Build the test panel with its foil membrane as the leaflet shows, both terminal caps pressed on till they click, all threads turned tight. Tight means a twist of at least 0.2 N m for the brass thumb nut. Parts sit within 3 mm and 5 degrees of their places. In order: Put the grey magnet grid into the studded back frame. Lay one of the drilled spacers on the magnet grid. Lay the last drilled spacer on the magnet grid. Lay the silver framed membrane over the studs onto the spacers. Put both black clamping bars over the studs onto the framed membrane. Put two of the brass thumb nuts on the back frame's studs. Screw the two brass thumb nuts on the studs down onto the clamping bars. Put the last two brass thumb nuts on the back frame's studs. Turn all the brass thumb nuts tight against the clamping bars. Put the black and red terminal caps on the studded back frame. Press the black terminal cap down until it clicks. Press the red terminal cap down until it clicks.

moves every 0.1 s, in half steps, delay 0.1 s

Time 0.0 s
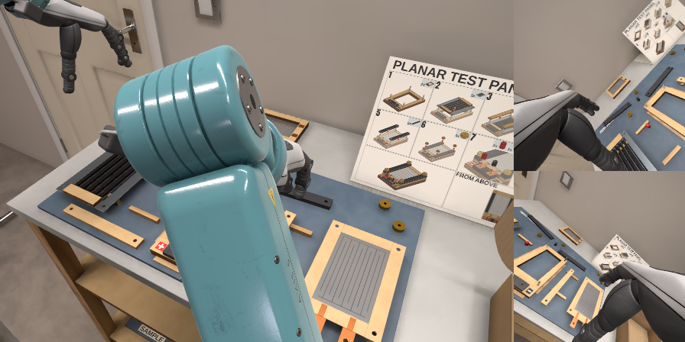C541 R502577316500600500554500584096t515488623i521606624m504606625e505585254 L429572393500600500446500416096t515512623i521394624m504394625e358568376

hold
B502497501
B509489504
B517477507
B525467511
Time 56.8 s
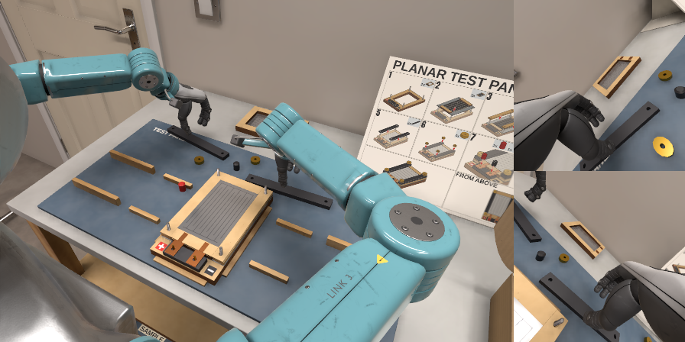C541 R516636399500600500541500591038t515520625i521574625m504573625e541584311 L457636445500600500440500420038t515480624i521426625m504427625e378581391

hold
hold
R500514500 L500514500
R500528500 L500528500
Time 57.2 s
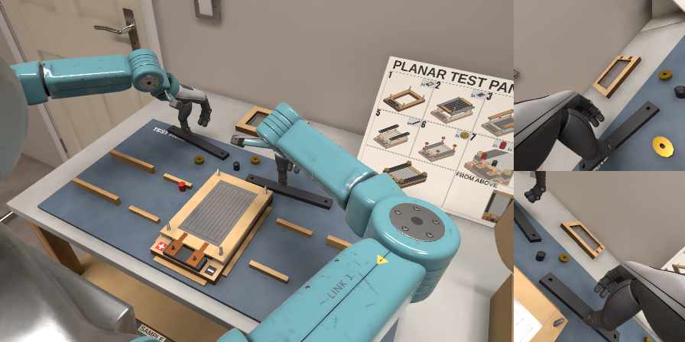C541 R516637399500600500541500591038t515520625i521574625m504573625e541585311 L457637445500600500440500420038t515480624i521426625m504427625e379582391

R500542500 L500542500e505512498
R500544500 L500544500
R498536499 L500536500
R498526499 L500524500
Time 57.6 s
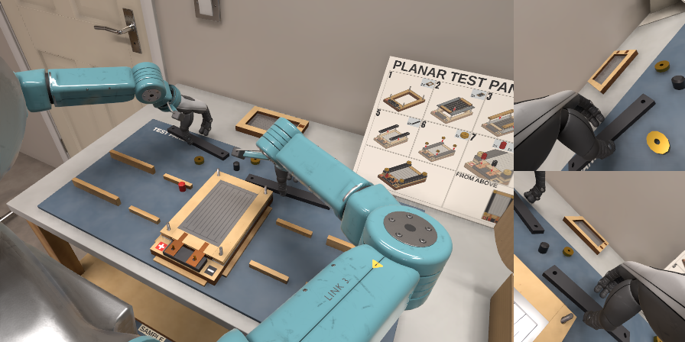C541 R516645399500600500541500591038t515520625i521574625m504573625e540589311 L457645445500600500440500420038t515480624i521426625m504427625e380585391

L500510500
hold
R500500500
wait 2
Rt500507500i500495500m500495500 Lt500495500i500505500m500505500
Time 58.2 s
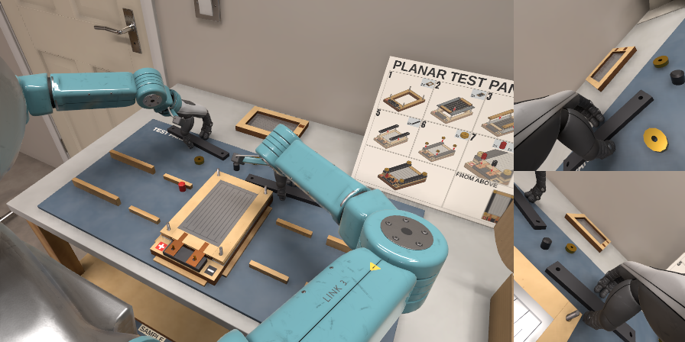C541 R516647399500600500541500591038t515520625i521574625m504573625e540590311 L457647445500600500440500420038t515480624i521426625m504427625e380586391

Rt500512500i500490500m500489500 Lt500489500i500510500m500511500
Rt500512500i500489500m500488500 Lt500489500i500511500m500511500
Rt500505500i500496500m500495500 Lt500499500i501500500m499500500
Rt500503499m500499499 Lt500494498i500502499m500500499
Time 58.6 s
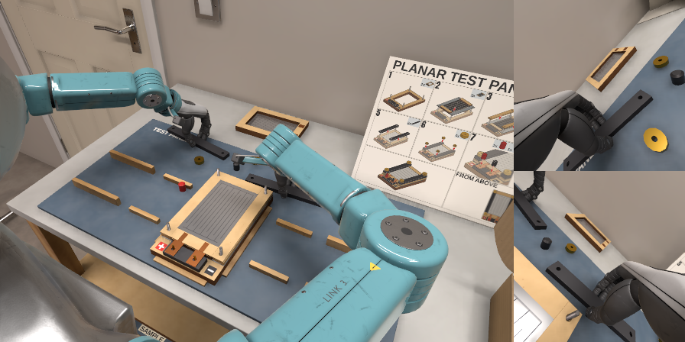C541 R516647399500600500541500591022t515528625i521565626m504565626e540590311 L457646445500600500440500420023t515473625i521435625m504435626e380586391

Rt501510496i500496498m500498498 Lt501487496i500506498m500503498
Rt501516495i499491498m500495498 Lt501485495i499510497m500505498
Rt501517495i499490497m500494498 Lt501487496m500505498
Ri499489497m500493498 L500500500t501487496i500510497m500506498
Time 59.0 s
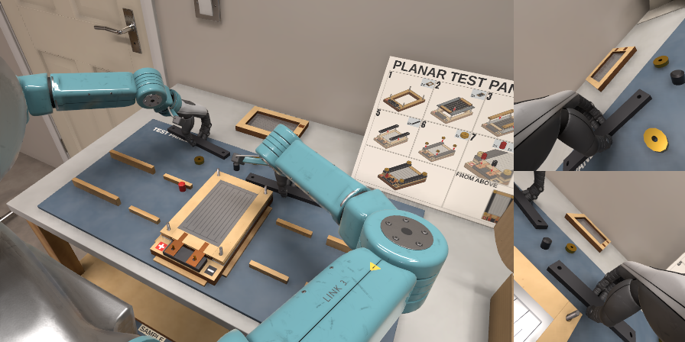C541 R516647399500600500541500591020t516530624i521565625m504565625e540590311 L457647445500600500440500420020t515470623i521434625m504434625e380586391

hold
hold
Lt503487497
hold
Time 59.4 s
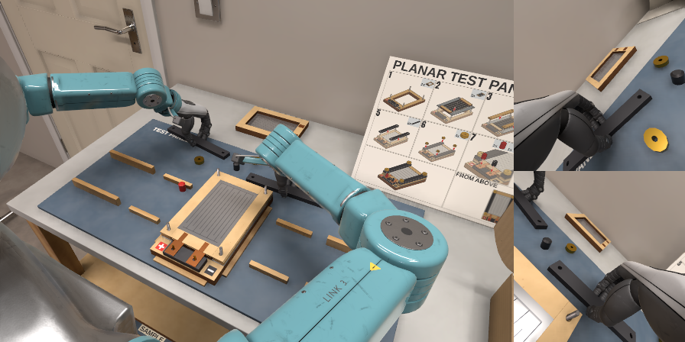C541 R516647399500600500541500591020t515530624i520565625m504565625e540590311 L457647445500600500440500420020t515470624i521435625m504435625e380586391

hold
Lt501486496
hold
Lt500486496
hold
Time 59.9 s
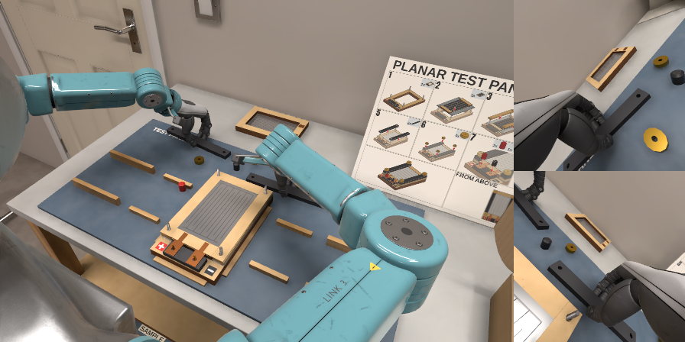C541 R516647399500600500541500591020t515530624i520565625m504565625e540590311 L457647445500600500440500420020t516470624i521435625m504435624e380586391

hold
hold
Rt502516495
hold
Rt501516495
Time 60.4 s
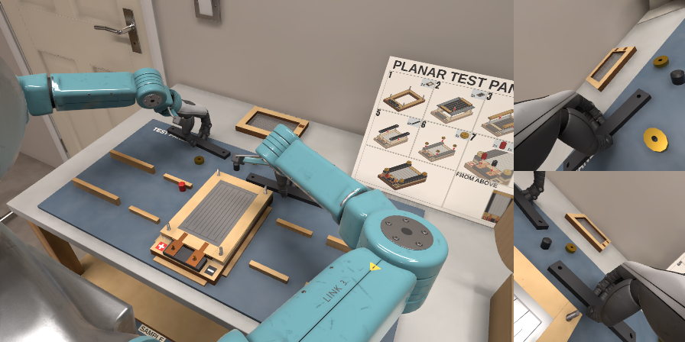C541 R516647399500600500541500591020t516530624i520565625m504565625e540590311 L457647445500600500440500420020t516470624i521435625m504435625e380586391

hold
Rt500516495
hold
hold
hold
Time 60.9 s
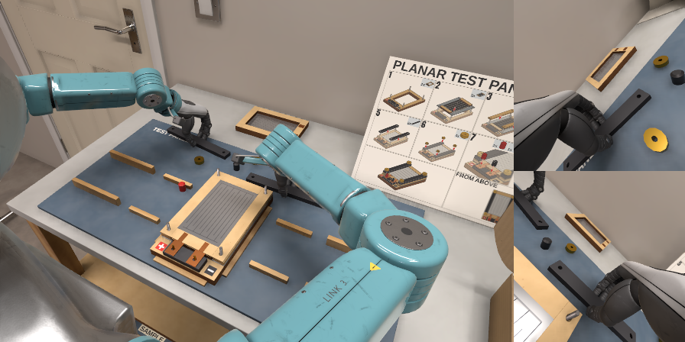C541 R516647399500600500541500591020t515530624i520565625m504565625e540590311 L457647445500600500440500420020t516470624i521435625m504435625e380586391

hold
R500488500 L500488500
R500474500 L500472500
R500454500 L500450500
R501438498e506464501 L499434497
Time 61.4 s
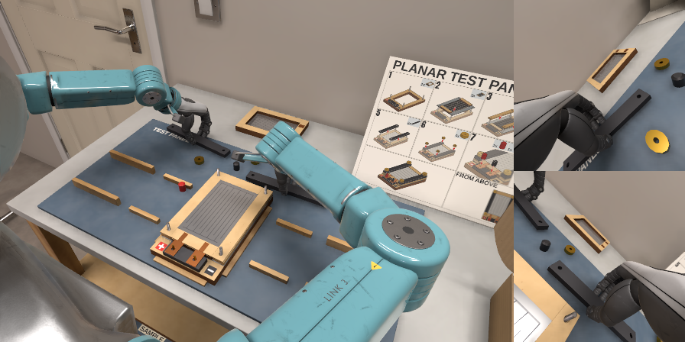C541 R516643399500600500541500591020t515530624i520565625m504565625e541587311 L458643445500600500440500420020t516470624i521435625m504435625e379583391

R497430497500494500500e510458498 L500428489500506500500
R493434490500488500500 L502434475500516500500
R484450482500472500500 L507456450500534500500
R477468472500458500500 L509474425499550502500e466488498
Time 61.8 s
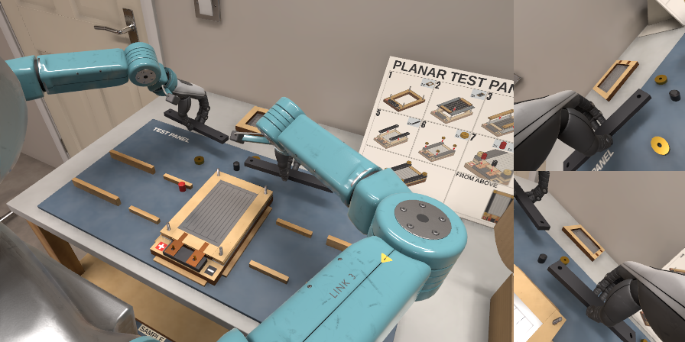C541 R515630397500600500535500594020t515530624i520565625m504565625e543580309 L458629441500600500434501425020t516470624i521435625m504435625e375578391

R471486463500444500500 L512490405499564502500e464496497
R467496457500436500500 L513496396500570500500e469502497
R465500456500432500500 L515500393498572499500
R463500455498432499500 L513500392498572499500
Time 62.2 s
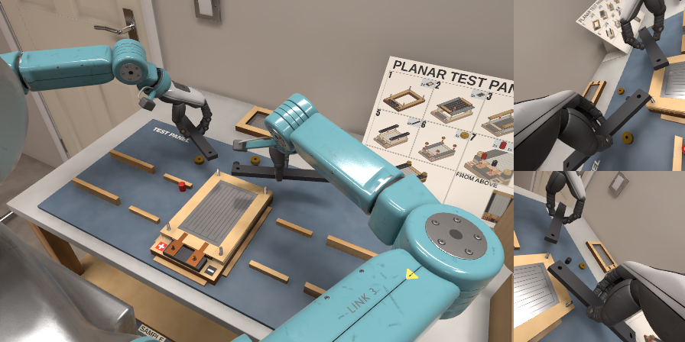C541 R510627391500600500500500600020t515530624i520565625m504565625e548580304 L460627424500600501410500456020t516470624i521435625m504435625e370578391

R463500455498432499500 L514502390498574499500
R463500455499432502500 L515502393499574502500
R463500455499432502500 L516502395499572502500
R465502456500432500500e502508496 L514504399497566501500e526510501
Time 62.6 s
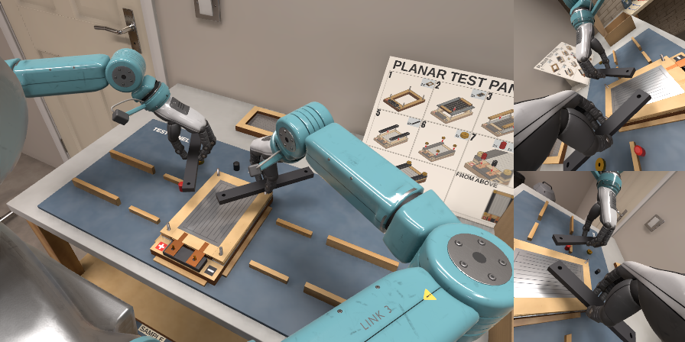C541 R501627380500600500448500585020t515530624i520565625m504565625e551583298 L463627399500600501401500513020t516470624i521435625m504435625e370581391

R467504457500434500500e497506501 L510510419498552499500e523510502
R470504460500440500500 L507518444498538499500e520512500
R474512471500454500500 L504522471498522499500
R482518481500468500500 L502518490
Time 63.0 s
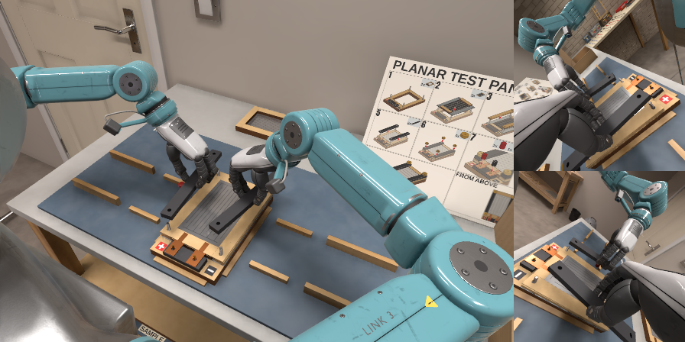C541 R495627372500600500418500558020t515530624i520565625m504565625e551584298 L465629385500600500410500544020t516470624i521435625m504435625e374583391

R491518490498482499500 L499512497
R497516497 L500506500
R500512500
hold
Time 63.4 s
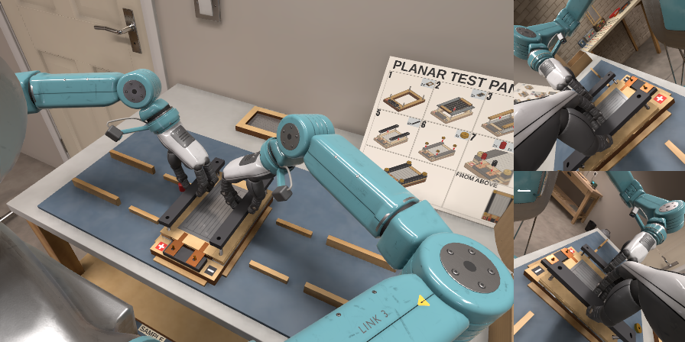C541 R492631370500600500410500544020t515530624i520565625m504565626e550586300 L465632384501600500412501547020t516470624i521435625m504435625e374584391

hold
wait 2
R501502498 L498502499499502502500
R502506496501498503500 L497504501
R502508496 L497508501500502500500
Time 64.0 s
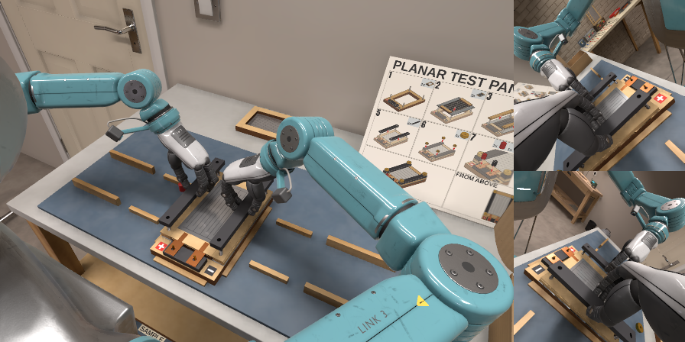C541 R492632369500600500410500544020t515530624i520565625m504565626e550587299 L465632384500600499412500548020t516470624i521435625m504435625e375585391

R503510499 L497510501500504500500
R500510500 L498510499
R500512500 L500508500
R500508500 L500508500
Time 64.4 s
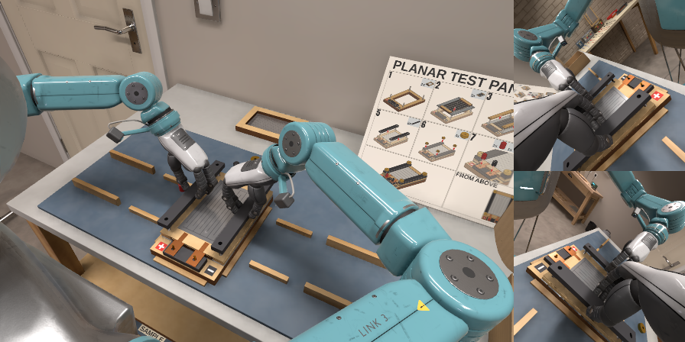C541 R493634369499600500410499544020t515530624i520565625m504565625e550588299 L465634384500600499413500549020t516470624i521435625m504435625e375586391

R500506500 L500506500
hold
hold
hold
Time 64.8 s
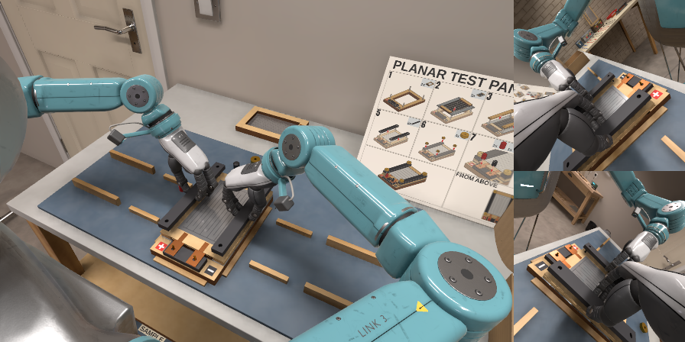C541 R493635369499600500410499544020t515530624i520565625m504565626e550589299 L465635384500600499413500549020t516470624i521435625m504435625e375586391

R500504500 L500504500
R500508500 L500508500
R500512500 L500512500
R500514500 L500512500
R500512500 L500510500
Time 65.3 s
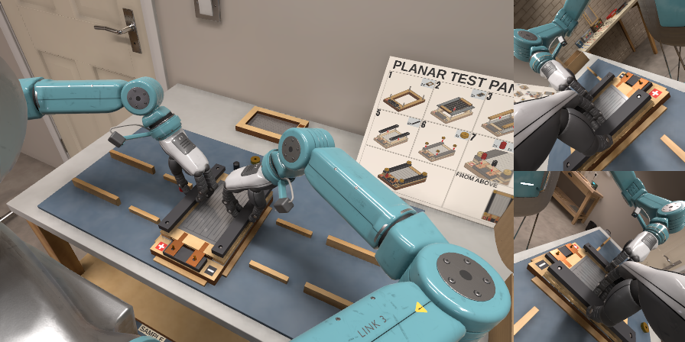C541 R493637369499600500410499544020t515530624i520565625m504565626e550589299 L465636384500600499413500549020t516470624i521435625m504435625e375587390

R500506500 L500508500
R500502500
hold
hold
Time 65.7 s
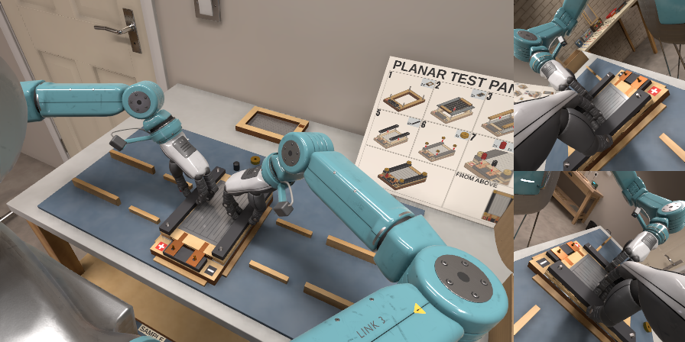C541 R493638369499600500410499544020t515530624i520565625m504565626e549590299 L465638384500600499413500549020t516470624i521435625m504435625e375588390

hold
Rt501508498i500495499m500497499 Lt501493498i500505499m500502499
Rt500501500i500499500m500499500 Lt500501500i500501500m500501500
Rt500499500i500501500m500501500 Li500499500m500499500
Rt500499500i500502500m500502500 Lt500501500i500498500m500498500
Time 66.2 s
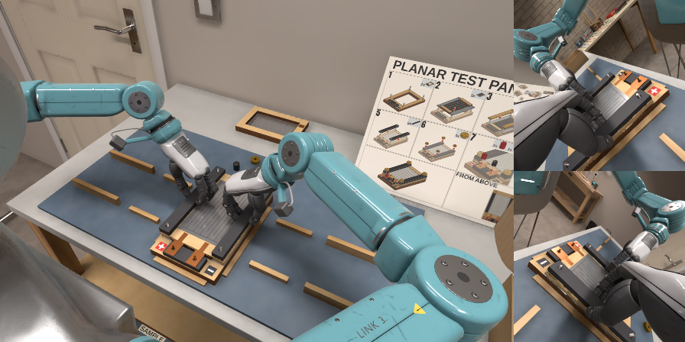C541 R493638369499600500410499544023t515528625i521566626m503566626e549590299 L465638384500600499413500549023t516472624i522434625m504435625e375588390

Rt500498500i500502500m500503500 Lt500501500i500497500m500497500
Rt500498500i500503500m500503500 Lt500502500i500497500m500497500
Rt500495500i500504500m500504500 Lt500503500
Ri500502500 Lt500504500i500499500m500498500
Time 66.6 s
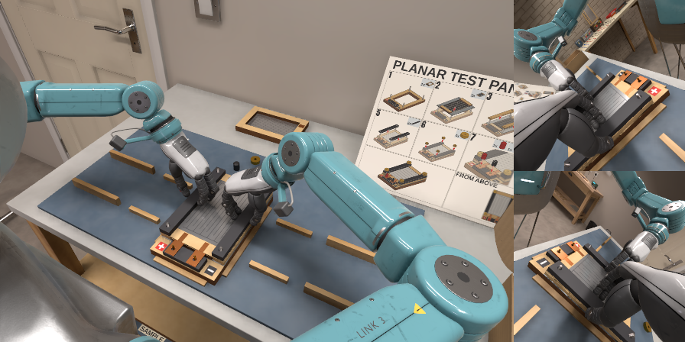C541 R493638369499600500410499544029t515526625i521570626m503569626e549590299 L465638384500600499413500549028t516474624i522431625m504431625e375588390

hold
Li500499500
R500496500 L500494500t499501500m500499500
R500486500 L500486500
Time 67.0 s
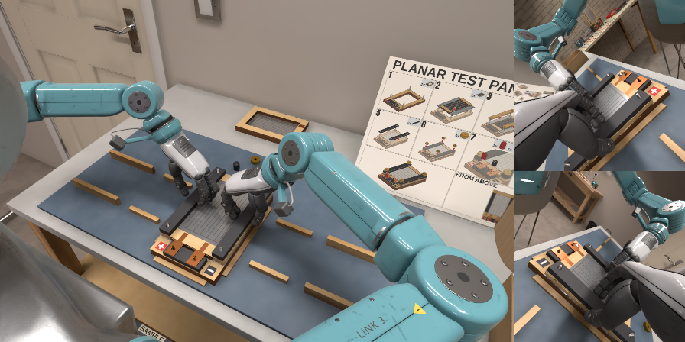C541 R493638369499600500410499544033t515523625i521570626m503571626e549590299 L465638384500600499413500549032t516477624i522430625m504430625e375588390

R505472498m501500500 L495474502
R512460492i501501500 L486462507
R526456485 L474456515
R540460479 L460460521
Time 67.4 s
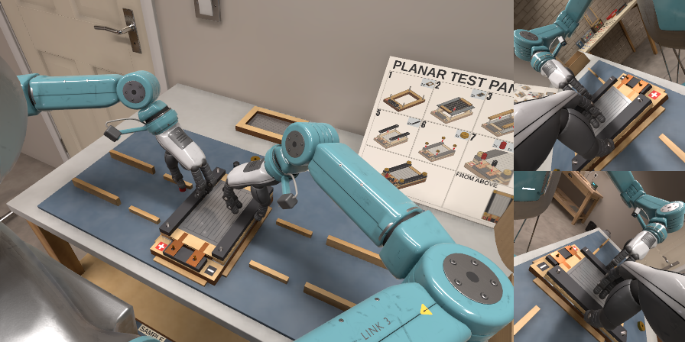C541 R495631368499600500410499544033t515523625i521571626m504571626e551587297 L462631385500600499413500549033t515477624i522430625m504429625e372585391

R546472477 L454472523
R540482479 L461484520
R528492486e512490479 L474492515e477490497
L489498506
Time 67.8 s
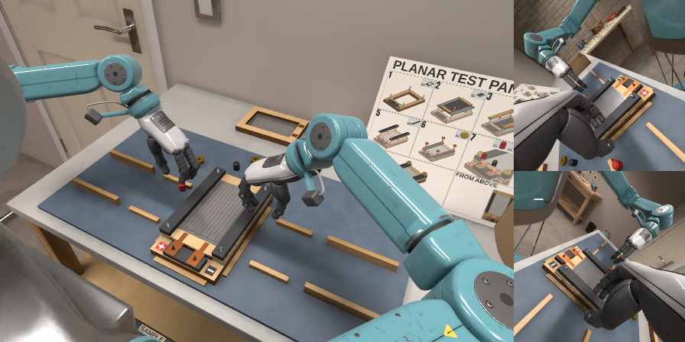C541 R503626363499600500410499544034t515523625i522571626m504571626e554585290 L454626389500600499413500549033t515477624i522430625m504429625e365583390

R503500499
hold
L500500500
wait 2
Lt500501501i500498501
Lt500509502i500489503m500494502
Lt500521502i501477502m501483503
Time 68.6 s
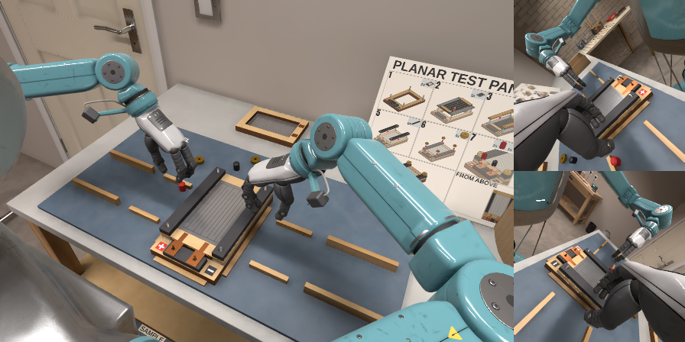C541 R504626363499600500410499544034t515523625i522571626m504571626e555585290 L454626389500600499413500549033t515477624i522429625m504429625e365582390

Lt500529499i502474499m502472501
Lt500526497i502478497m502472499
Li501487497m502481498
hold
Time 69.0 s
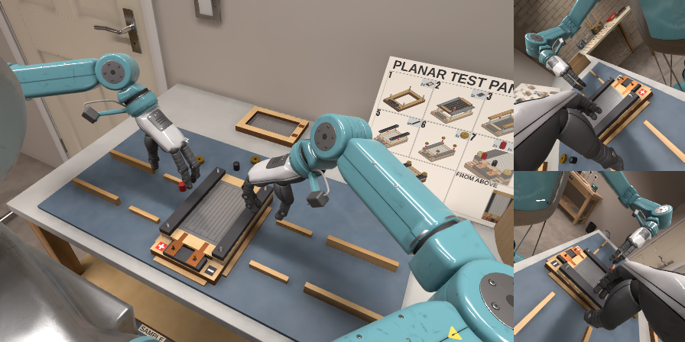C541 R504626363499600500410499544034t515523625i522571626m504571626e555585290 L454626390500600499413500549089t515505625i523400626m505402627e365582390

hold
hold
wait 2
Rt500495501i500507501m500503500
Rt500483502i501516502m500513501
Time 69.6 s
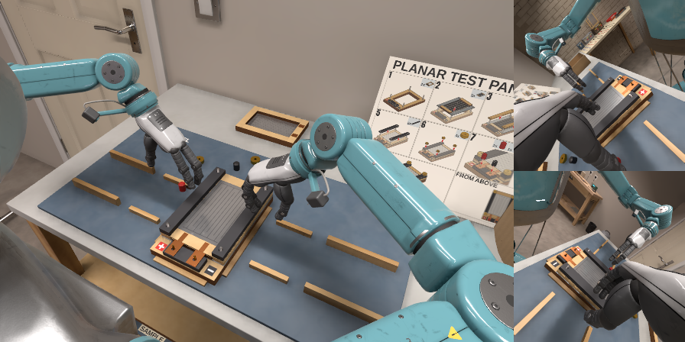C541 R504626363499600500410499544034t515522625i522571626m504571626e555585290 L454626390500600499413500549096t515512623i524395624m507394626e365582390

Rt500473500i502527500m501525501
Rt500472497i502526498m502529499
Ri501516497m502522498
Rt500490498i501508498
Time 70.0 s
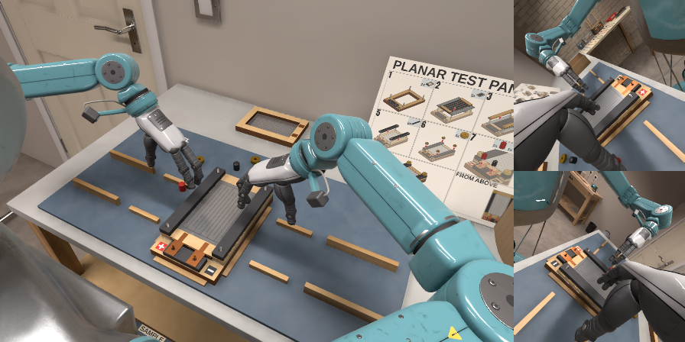C541 R504626363499600500410499544096t515492624i524603625m506602626e555585290 L454626390500600499413500549096t515512623i524395624m507394626e365582390

Ri500503499
hold
hold
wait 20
R516500503500508500500t500505501i500497501m500499500 L514500513500490500500t500495501i500503501m500501499
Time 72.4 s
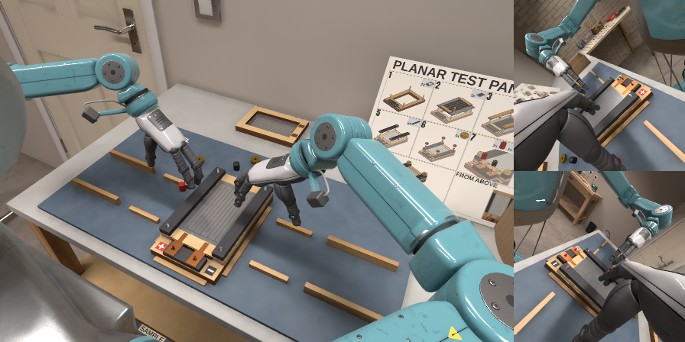C541 R504626363499600500410499544096t515488623i524606624m506606625e555585290 L454626390500600499413500549096t515512623i524395624m507394626e365582390

R537502506500520500500t500511501i500490501m500493500 L533502528500480500500t500488502i500509501m500507500
R567502508500538500500t500515501i500485501m500488500 L561504549502464501500t500484501i500514501m500512500
R590504509500552500500t500513500i500488500m500488500 L583506565502452501500t500487500i500511500m500512500
R606504512500562500500t500512500i500489500m500488500 L597504578500442500500t500490500i500510500m500511500e577486504
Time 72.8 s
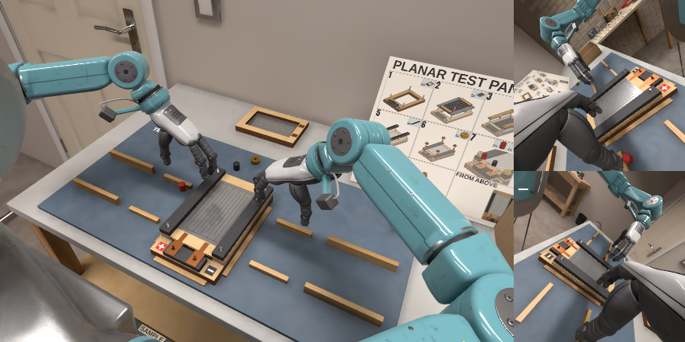C541 R516627365499600500423499564075t515503624i524591625m506595625e557584284 L465627399499600500404499528075t515496624i524408626m507405625e374582391

R613504516500566500500t500513500i500488500m500488500 L601506582501438498500t500489500i500510500m500512500e588484500
R618504515500568500500t500514500i500488500m500488500 L602506585503438499500t500486500i500511500m500512500e602486493
R616504515500568500500t500511500i500489500m500488500 L601506582503440499500t500488500i500510500m500512500e611490482
R616504515501568498500t500503500i500495500m500488500 L591508576503446499500t500496500i500510500m500512500e611494473
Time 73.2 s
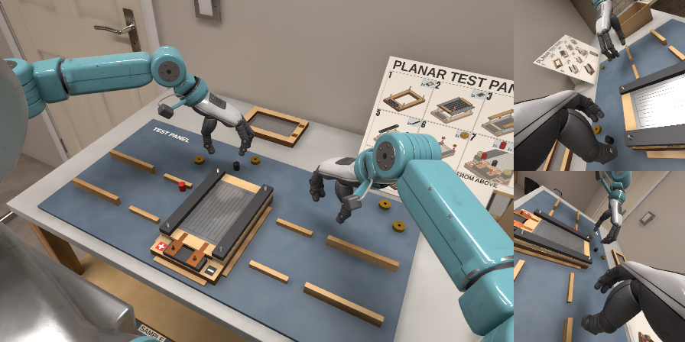C541 R537628368499600500457499590049t515516624i524578626m506582625e559583277 L483628414499600499401499490051t515484625i524420626m506418625e389580391

R616504515499568497500t500502500i500495500m500495500 L575514562503454499500t500498499i500502499m500502499e604500468
R614504514498568499500t500502500m500496500 L547526541503470499500t500501500i500502500m500501500
R610506514500564500500t500503500i500497500m500499500 L526532520503484499500t501500500i500502500m500502500
R590512514501554498500t500501500i500499500m500498500 L509532509t501493499i500506499m500506499
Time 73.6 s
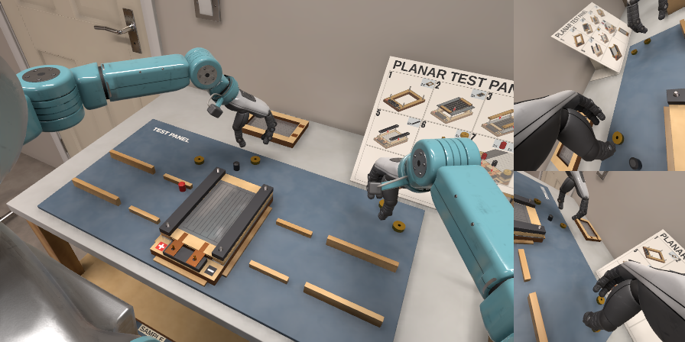C541 R564629371499600500510500599037t515520624i524572626m506573625e560582275 L497633425500600499407499462042t515481624i524426626m506424625e411581384

R566520510499540497500t500503500i500498500m500498500 L503524503t500497500i500502500m500503500
R539526506499524497500t500501500i500501500m500499500 L499514502t500494500i500503500m500502500
R516530503501510498500 L500506500t499501501i500499501m500500501
R504526502t500499500e500502504 L500502500i500499500
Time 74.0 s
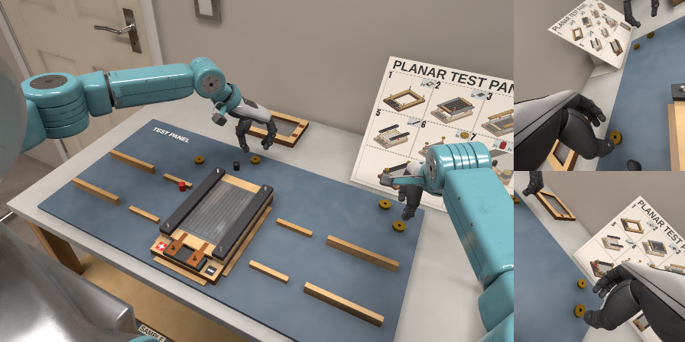C541 R574633372500600500529500596035t515522624i524572626m506572625e559583277 L497636425500600500408500462033t515476624i524429625m506428625e412583383

R500520500
R500510500
R498506499
hold
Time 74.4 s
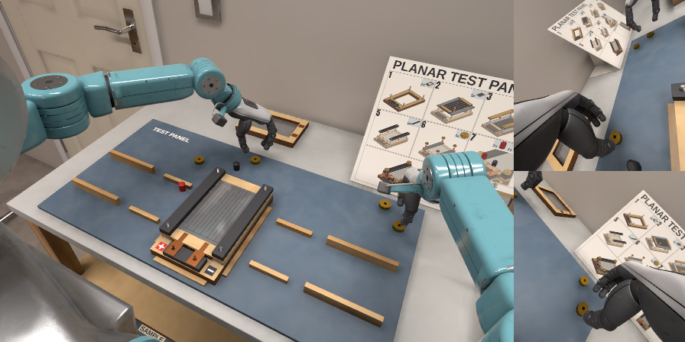C541 R574637372500600500530500595036t515521624i524573626m506572625e559583277 L497636425500600500408500462035t515478625i524428625m506428626e412583383

hold
hold
R500512500 L500514500
R500526500 L500528500
R500542500 L500542500
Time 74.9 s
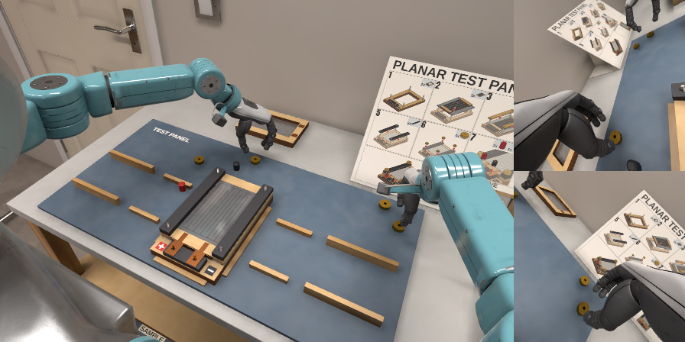C541 R574638372500600500530500596036t515521624i524573626m506572625e559584277 L497638425500600500408500462035t515478625i524428625m506428626e412584383

R500546500 L500544500
R500538500 L500538500
R500522500 L500524500
R500510500
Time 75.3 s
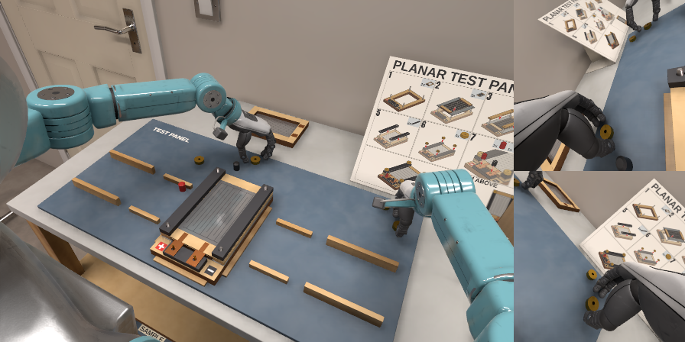C541 R574646372500600500530500596036t515521624i524573626m506572625e558587278 L497646426500600500408500462035t515478625i524428625m506428626e413589382

L500504500
Lt500501500
hold
hold
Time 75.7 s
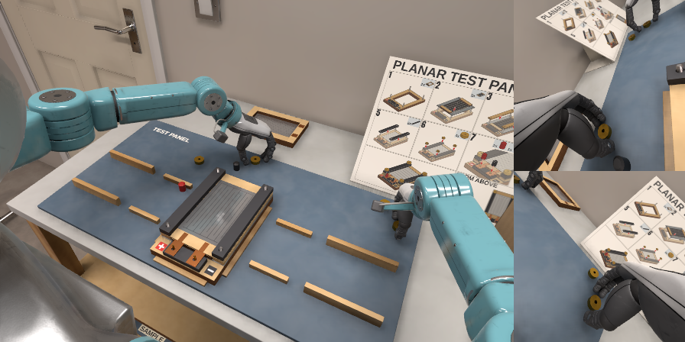C541 R574647372500600500530500596036t515521624i524573626m506572625e558588278 L497647425500600500408500462035t515478625i524428625m506428626e413589382

Rt500506500i500494500m500495500 Lt500493500i500505500m500506500
Rt500511500i500488500m500489500 Lt500489500i500511500m500511500
Rt500504500i500498500m500499500 Lt501494499i500502500m500503499
Rt501510498i500496499m500496499 Lt501486497i499506499m500506498
Rt501516495i499493497m500493497 Lt502480494i499508498m499508497
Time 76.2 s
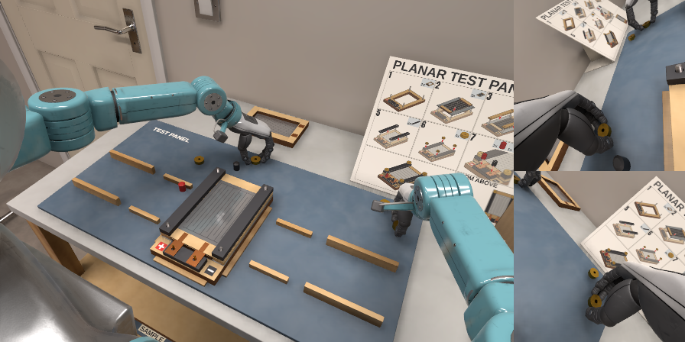C541 R574647372500600500530500596023t515528625i524566626m506566625e558588278 L497647425500600500408500462023t515472625i524434625m506435625e413589382

Rt501519494i499490497m500490496 L500502500t502481494i499510497m499509497
Rt501515495m500491497
R500500500 Lt501484495
R500494500 L500496500t501490497i499507498m500505498
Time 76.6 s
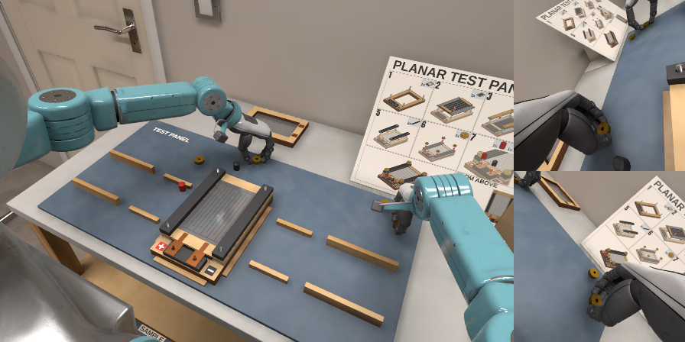C541 R574647372500600500530500596017t516532623i524563625m507565625e558588278 L497647425500600500408500462016t515468624i524435625m506437625e413589382

R500482500 L500484500
R500462500 L500464500
R500442500 L500442500
R495432498 L500430500500496500500e490456509
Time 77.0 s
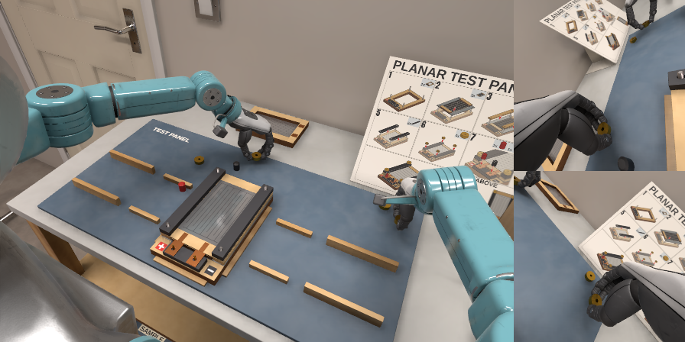C541 R574640372500600500530500595017t516532623i524563625m507565625e559585277 L497640425500600500408500462017t515468624i524435625m506437625e412585383

R485430495 L499430497500492500500e487452510
R463442490500498500500 L494442493500480500500
R433462483500494500500 L488460488500466500500
R406480475497494501500 L482478486500450500500t500488497
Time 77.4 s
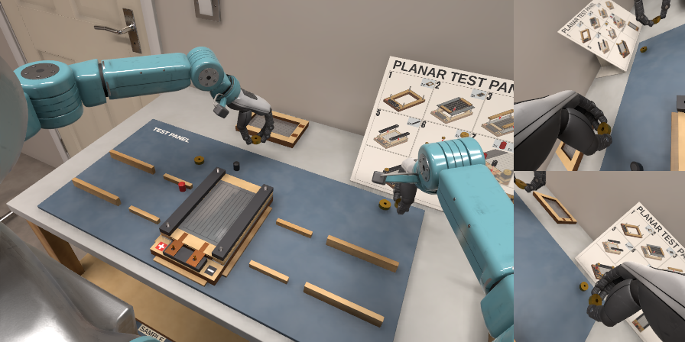C541 R566628370500600501528499596017t516532623i524563625m507565625e560581274 L496628424500600500414500449017t515468624i524435625m506437625e408576385

R387492474499492502500e504490482 L480490480500438500500t501487496i499508498m500506498
R380498470500492500500 L477498477498432499500t501485495m500507497
R376502469500492500500 L477500477498430499500t501484495i499509498
R376500469499492502500 L479500479500430500500
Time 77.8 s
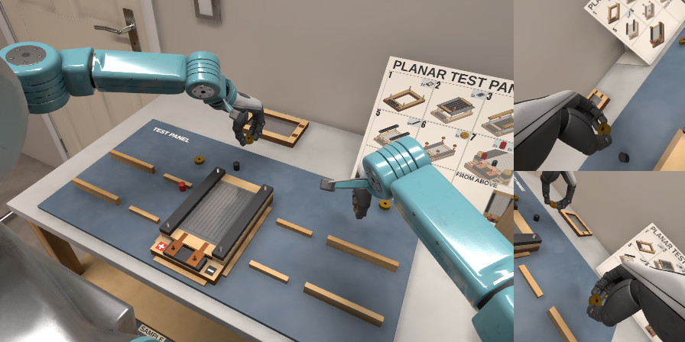C541 R542627364501600500523499597017t516532623i524563625m507565625e560580271 L491627420500600500446500416017t515468624i524436625m506437624e406570386

R378500470499492502500 L479500478500430500500i498510497e528484486
R378502470499492502500 L479500478500430500500e534484482
R376502469497490501500 L479500478500430500500e538490480
R378500470497490501500 L477500479500430500500e538498480
